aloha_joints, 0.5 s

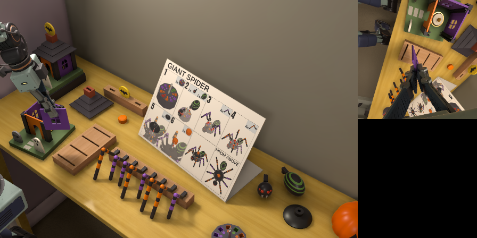R joints -39 -6 -20 136 -24 47 90, 350 24 202, 16 -23 -96, 82 58 0, 3. Torso joints 337. Base. Camera -306 -869 1131, 61 40 -68, 55 -84 0
[-0.678, -0.098, -0.352, 2.375, -0.424, 0.820, 1.569, 0.02, 0.337, 0.000, 0.000, 0.000]

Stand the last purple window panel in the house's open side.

[-0.716, -0.084, -0.351, 2.340, -0.377, 0.752, 1.216, 0.00, 0.337, 0.000, 0.000, 0.000]
